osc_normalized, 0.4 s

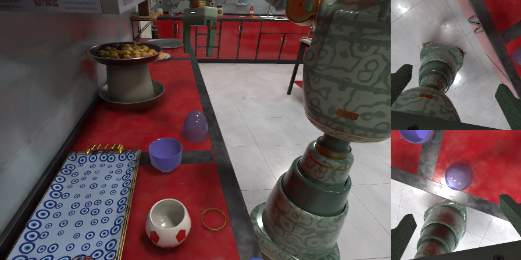R 362 -443 304, 15 9 -98, -23 -96 -13, 110. L 406 -71 455, 0 0 -100, 0 -100 0, 110. Camera 928 15 475, -65 -52 -55, -64 77 3

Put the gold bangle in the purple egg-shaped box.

[0.216, -0.060, -0.392, 0.108, -0.038, -0.161, -1.00, 0.000, 0.000, 0.000, 0.000, 0.000, 0.000, -1.00]
